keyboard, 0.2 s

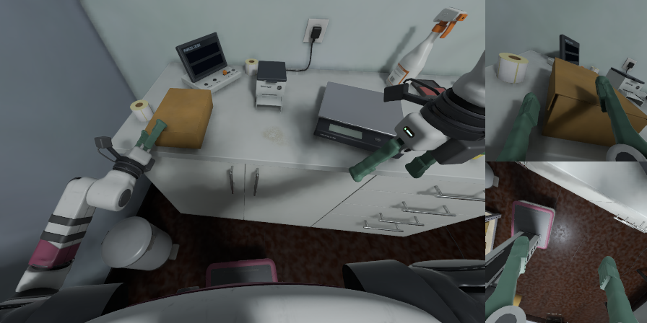R 271 267 168, 0 100 0, 100 0 7, 100. L -273 359 371, 17 -5 98, 79 -59 -17, 82. Camera 423, 0 81 58, 100 0 0

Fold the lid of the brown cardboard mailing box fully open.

L> f1
